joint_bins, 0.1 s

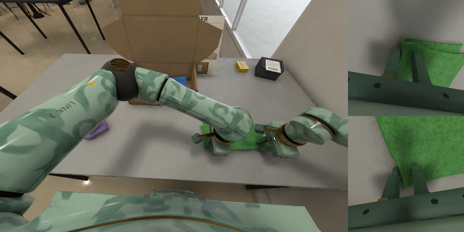R joints 110 82 -125 135 -136 81 -55, 350 -341 15, 9 0 -100, 100 0 9, 21. L joints 96 -15 -106 91 107 -91 45, 344 -141 15, 8 -1 -100, 100 0 8, 22. Torso joints 254. Base. Head 3 56. Camera 172 4 476, 56 3 -83, 5 -100 0

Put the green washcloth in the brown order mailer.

128 128 128 127 129 128 127 44 128 128 128 127 128 128 127 46 128 128 128 128 128 128
